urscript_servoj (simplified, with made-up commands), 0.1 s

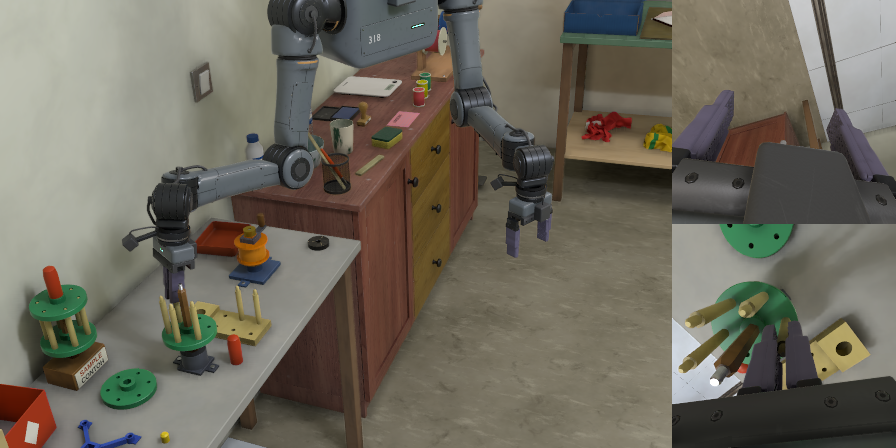R joints 7 10 85 94 -50 -97 -126, 167 -701 162, 2 -18 -98, -100 1 -2, 11. L joints 10 -5 -23 84 -2 -95 25, 460 58 98, 0 0 -100, 0 -100 0, 94. Torso joints 548. Base. Camera 1514 -1219 1092, -71 50 -49, 60 79 -7
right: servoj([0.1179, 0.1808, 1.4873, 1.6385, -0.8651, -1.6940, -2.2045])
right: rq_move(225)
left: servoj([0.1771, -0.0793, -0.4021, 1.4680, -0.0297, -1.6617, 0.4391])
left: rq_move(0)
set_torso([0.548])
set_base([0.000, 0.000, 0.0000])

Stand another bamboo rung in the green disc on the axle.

right: servoj([0.0789, 0.1591, 1.4631, 1.6261, -0.8605, -1.6448, -2.1755])
right: rq_move(255)
left: servoj([0.1736, -0.0749, -0.3985, 1.4776, -0.0313, -1.6680, 0.4362])
set_torso([0.547])
set_base([0.000, 0.000, 0.0003])
